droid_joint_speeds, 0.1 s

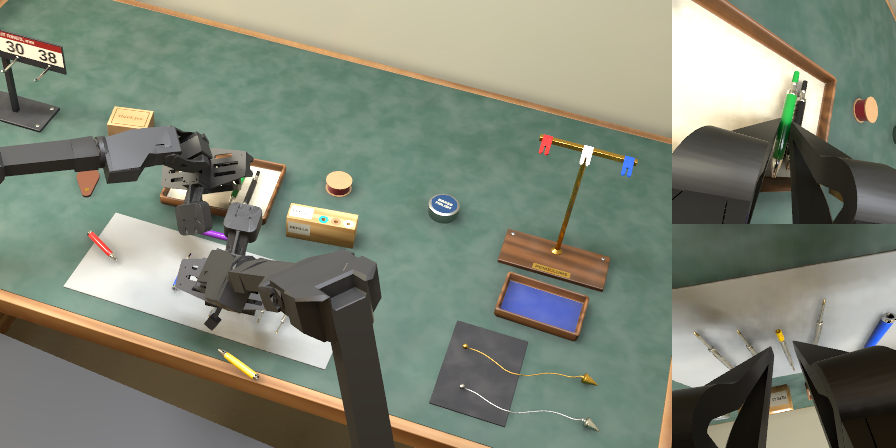R joints 56 25 108 -43 32 79, 386 -115 28, 50 11 -86, -19 98 1, 20. L joints 45 65 33 -18 48 -110, 597 3 24, 56 -24 -79, 18 -90 40, 9. Camera -502 -581 1220, 66 24 -72, 40 -91 6

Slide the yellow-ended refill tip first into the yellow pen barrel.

[0.00, 0.09, 0.02, -0.12, -0.07, 0.12, 0.70, -0.01, 0.06, -0.01, 0.03, -0.02, -0.01, 0.92]
